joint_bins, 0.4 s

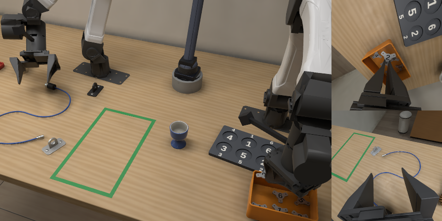R joints -52 -19 146 45 39 95, 303 -353 111, 67 40 -63, 56 -82 7, 75. L joints -12 9 105 66 90 42, 338 330 75, 0 0 -100, -82 58 0, 8. Camera 857 317 662, -69 -32 -65, -42 91 0

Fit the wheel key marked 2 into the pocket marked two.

128 128 128 128 128 128 255 128 102 148 127 133 138 0
